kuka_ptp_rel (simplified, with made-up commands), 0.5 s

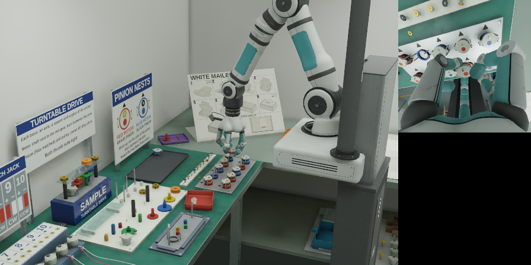R joints 9 19 134 0 27 143, 427 -59 85, 0 0 -100, -89 -46 0, 28, tips 0 -21 147, 26 -8 109, 13 18 147, -14 18 147, -26 -8 109. Torso joints 671. Camera -348 1736 885, 43 -83 -35, -89 -46 0

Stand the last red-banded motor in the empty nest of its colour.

PTP_REL {A1 1.98, A2 -0.16, A3 4.96, A4 -0.54, A5 -4.61, A6 14.25}
GRIP(13.0)
